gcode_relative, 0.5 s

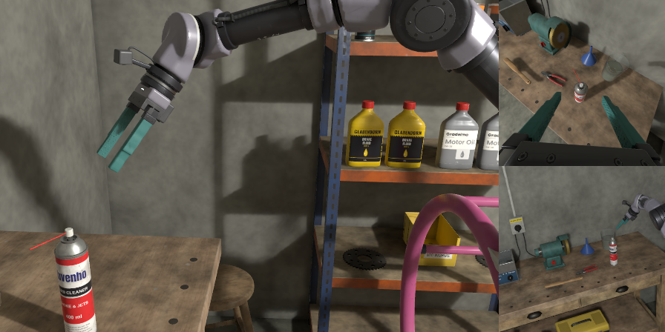R 272 -926 342, 33 -53 -78, -85 -52 0, 80. Camera 1029 -647 587, -95 -5 -32, -5 100 1

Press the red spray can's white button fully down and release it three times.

M2
